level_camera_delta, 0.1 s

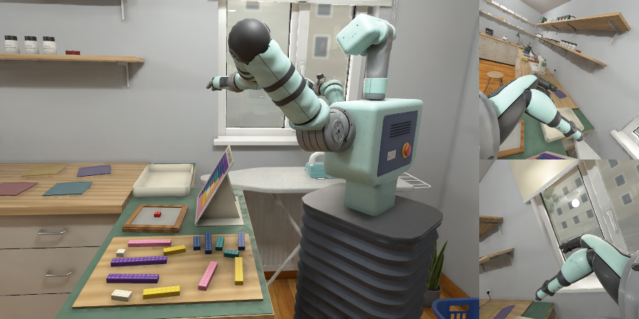R 239 52 1494, -97 19 14, 6 -38 92, 81, tips 13 -10 103, 18 89 104, 3 90 105. L -65 54 1156, -4 34 94, 100 6 2, 60, tips 13 11 103, 13 -88 104, 6 -36 62. Base. Camera 551, 0 27 96, 100 -2 0

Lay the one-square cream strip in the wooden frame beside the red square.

R500500500 L500511496503499482501t500500500i500499500m500500501 B500500500
